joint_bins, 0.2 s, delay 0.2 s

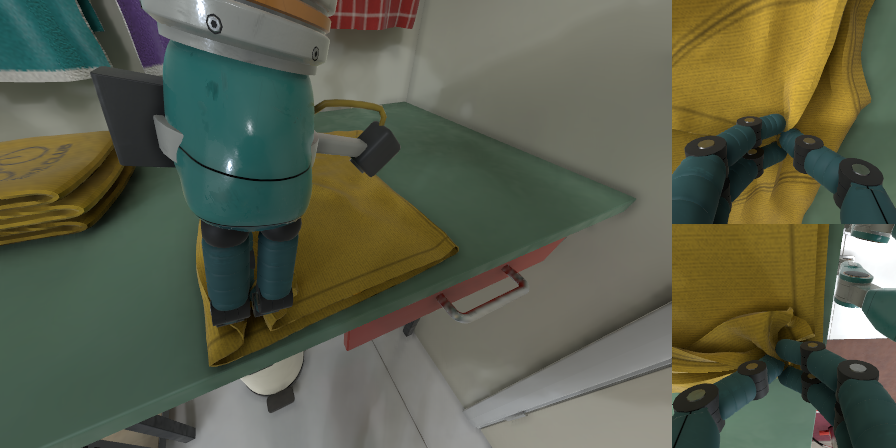R joints 74 36 -68 123 73 -82 -90, 298 21 892, -3 26 -97, -99 -16 -1, 0, tips 0 -9 144, 12 2 146, -12 2 146. L joints 107 9 -116 37 -58 64 51, 612 -18 898, 17 3 -99, 98 13 17, 0, tips 0 5 146, 12 -7 148, -12 -5 146. Torso joints 482. Base. Head -15 42. Camera 189 -22 1044, 72 -19 -67, -26 -97 0

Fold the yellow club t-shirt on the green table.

128 128 128 128 128 128 128 63 128 119 130 128 137 129 128 136 129 128 128 128 128 128 128 128 56 128 139 130 128 119 129 128 119 129 128 128 128 128 128 128
